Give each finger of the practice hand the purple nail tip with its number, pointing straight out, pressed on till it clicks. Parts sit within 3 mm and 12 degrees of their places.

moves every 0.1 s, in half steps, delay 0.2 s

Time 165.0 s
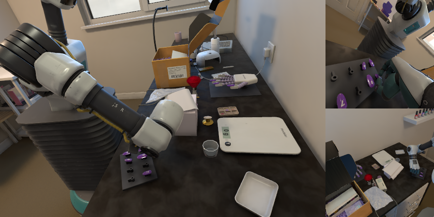C533 R467606359491599513423485562001t518534607i519557608m507545565r490542558l478541553e432514342

R498494502t500505498l500500499
R498488502i501495497m500500499r500501499
R498480502
R498474500r500501499
R496468500
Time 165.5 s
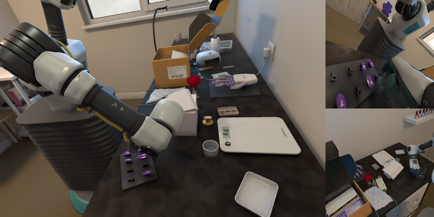C533 R467605359491599512423485562001t518535607i518557608m507545564r490543557l478541552e432514342

R496462502i501494496
R499462494496506498500l500501499
R502464480489518495500t500506497m500500499
R502462462483532492500
R502458447481544488500
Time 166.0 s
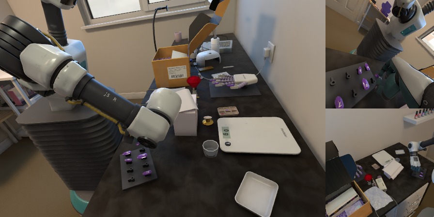C533 R467597357493599510426488567001t518535607i518557608m507545563r490543556l478542551e426510340

R506456443480554486500
R508456445482558486500i501493496
R514458448485562488500t500507497
R521460449489568487500
R531462448494574487500
